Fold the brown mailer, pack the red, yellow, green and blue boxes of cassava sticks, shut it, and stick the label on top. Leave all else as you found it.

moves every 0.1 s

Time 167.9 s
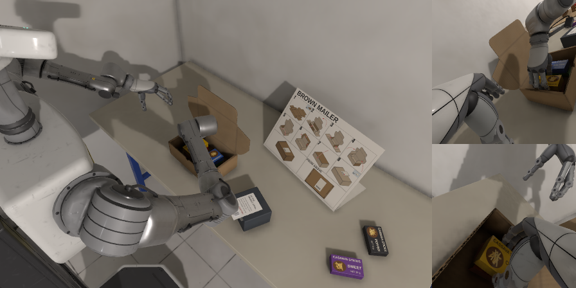C548 R472748474511599509432500574052t513515634i525583635m507584635r489584631e497694365 L432718507526597503404526487104t509510633i525388635m506387636r488387632e317643478

Rt499521497
Rt499521497
Rt499521497
Rt499513498i500493499m500496499r500499500
R500498498t500502500i500499500m500499500r500499500
R500497498t500499500i500501500m500501500r500501500
hold
R500491499t500501500i500501500m500501500r500502500
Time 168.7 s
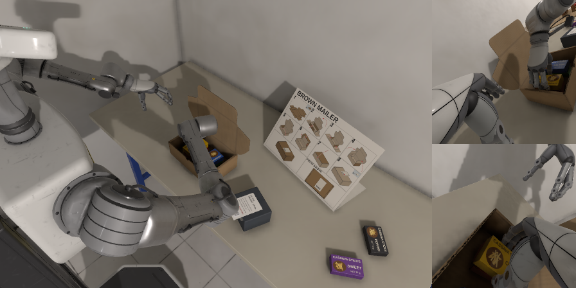C548 R472747473511599509432500574056t512513634i525585635m507585636r489585631e497694365 L432718507526597503404526487104t509510633i525388635m506387636r488387632e317643478

R500478499t500500499i500501500m500501500
R501466497t499497500i500504500m500504500r500504500
R503458494t499493500i500509500m500508500r500508500
R509458487500502501500t498491500i500511500m500511500r500510500
R517466477501507502500t498491500i500511500m500511500r500511500
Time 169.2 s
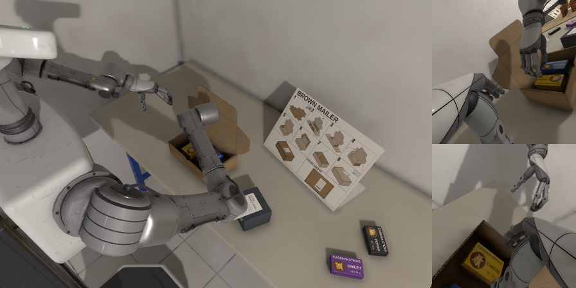C548 R474729470510599510434499575073t511505634i525595635m507595636r489595631e503691364 L431718507526597503404526487104t509510633i525388635m506387636r488387632e317643478

R525477467503513503500t498491500i500510500m500511500r500511500
R529486462504516504500t498490500i500510500m500511500r500511500
R530492460504517504500t498490500i500511500m500511500r500510500
R530495460503517504500t499492499i500505500m500509499r500509500
R530495460503517504500i500505499r500506500
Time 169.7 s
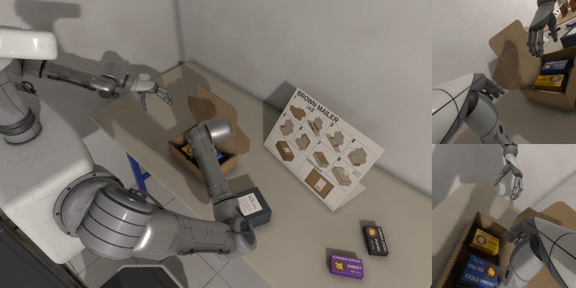C548 R489723451507599515458489590103t509491633i525609636m507611635r489611631e509699342 L432718507526597503404526487104t509510633i525388635m506387636r488387632e317643478

R530496460503517504500e494516455
R530496460504518504500
R530496460504518504500
R530496459503517504500
R531496459503517504500
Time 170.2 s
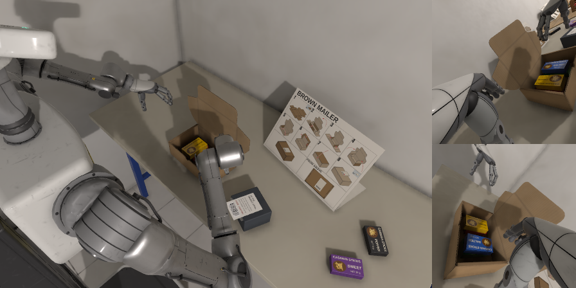C548 R504720432505598520489481597104t509490633i525612635m507612635r489613631e505706318 L432718507526597503404526487104t509510633i525388635m506387636r488387632e317643478

R530496460503517503500
R529496462504517503500
R527496464503516503500
R524497467503515503500
R519497474502511502500
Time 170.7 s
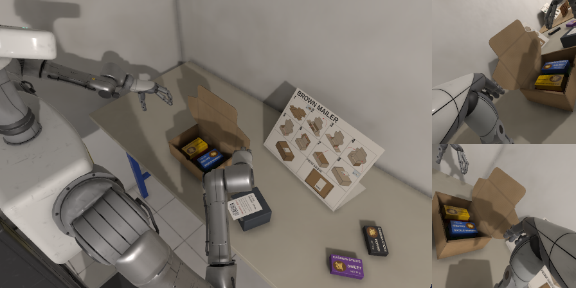C548 R517718415505597525515475596104t509490633i525612635m507613635r489613631e498709299 L432718507526597503404526487104t509510633i525388635m506387636r488387632e317643478

R510499485501506501500
hold
hold
hold
hold
hold
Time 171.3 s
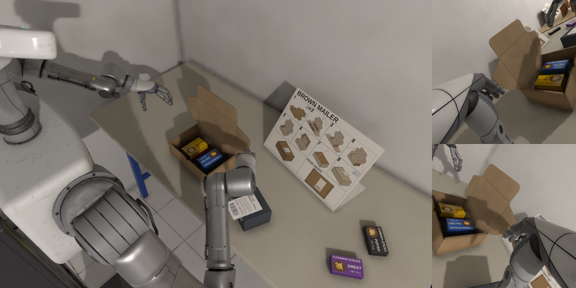C548 R519718412506597525520474594104t509490633i525612635m507612635r489613631e496710296 L432718507526597503404526487104t509510633i525388635m506387636r488387632e317643478

R499500498
hold
hold
hold
Le499507498
Le497518494
